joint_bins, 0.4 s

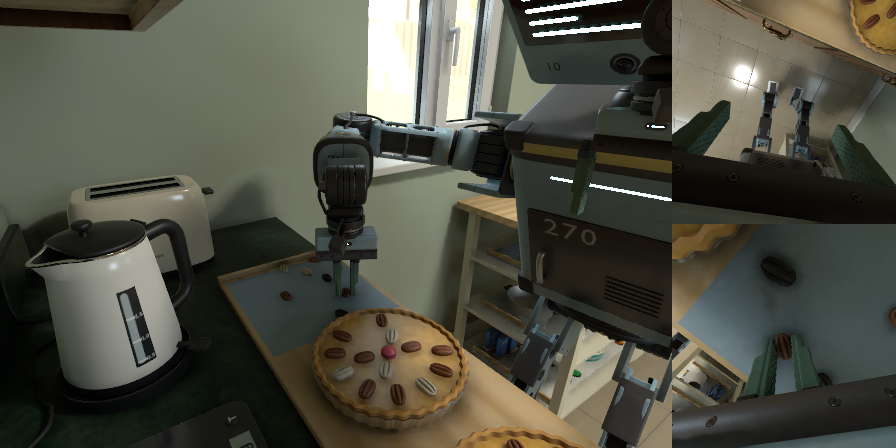R joints 128 58 -107 112 94 -83 -2, 467 -296 26, -1 -1 -100, 81 -59 0, 17. L joints 145 28 -80 115 -56 99 -88, 339 82 251, 0 0 -100, 0 -100 0, 110. Torso joints 418. Base. Camera 875 185 413, -58 -73 -37, -78 63 -1

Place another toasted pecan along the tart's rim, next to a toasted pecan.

132 128 132 128 133 122 128 0 128 128 128 128 128 128 128 255 128 128 128 128
